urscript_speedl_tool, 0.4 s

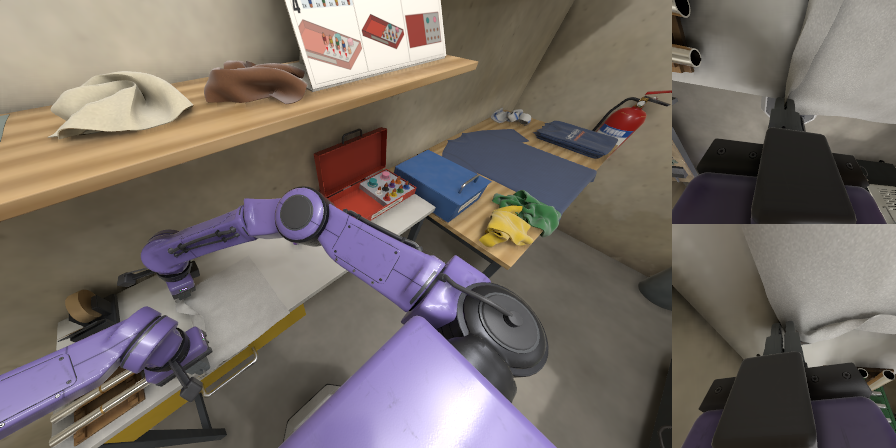R -428 595 278, -32 95 -1, 61 19 -77, 8. L -304 589 102, 0 100 0, 79 0 62, 2. Base. Head -38 48. Camera 617, 0 74 67, 100 0 0

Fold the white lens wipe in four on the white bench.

speedl(in_tool([-0.031, 0.001, 0.006, 0.03, -0.05, 0.00]), a=5) # right
rq_move(231) # right
speedl(in_tool([0.000, 0.000, 0.000, 0.00, 0.00, 0.00]), a=5) # left
rq_move(255) # left
set_base([0.000, 0.000, 0.000])
set_head([0.00, 0.00])
